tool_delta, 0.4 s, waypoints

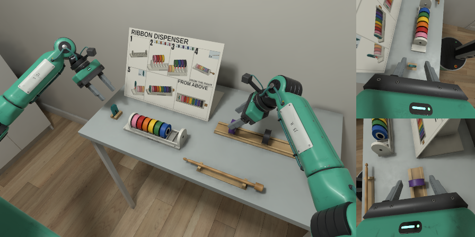R 152 613 560, -53 80 27, 45 -1 89, 74. L -327 563 685, 53 80 -27, -46 0 -89, 50. Base. Camera 695, -6 73 68, 100 9 0

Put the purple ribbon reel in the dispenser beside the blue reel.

R474500535 L500500500 B500500500
